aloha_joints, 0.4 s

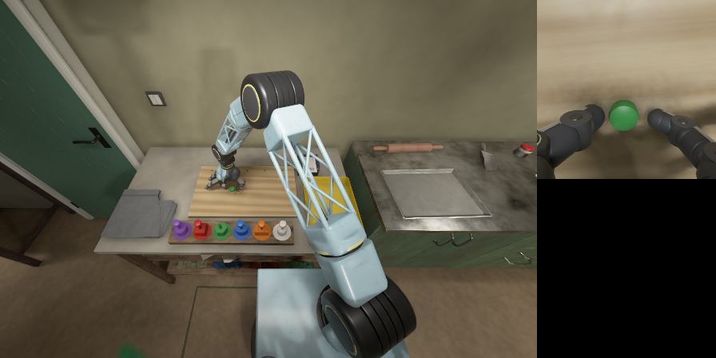R joints -26 54 11 93 -13 33 -39, 661 402 41, 0 3 -100, 15 99 3, 43, tips 0 -34 176, 30 125 157, 0 32 178, -30 124 157. Torso joints 630. Base. Camera 16 203 924, 62 0 -78, 0 -100 0
[-0.449, 0.949, 0.185, 1.622, -0.225, 0.574, -0.677, 0.28, 0.000, -0.034, 0.176, 0.030, 0.125, 0.157, 0.000, 0.032, 0.178, -0.030, 0.124, 0.157, 0.630, 0.000, 0.000, 0.000]

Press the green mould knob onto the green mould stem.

[-0.448, 0.949, 0.186, 1.622, -0.229, 0.573, -0.683, 0.27, 0.000, -0.032, 0.176, 0.030, 0.124, 0.157, 0.000, 0.030, 0.178, -0.030, 0.125, 0.157, 0.629, 0.000, 0.000, 0.000]
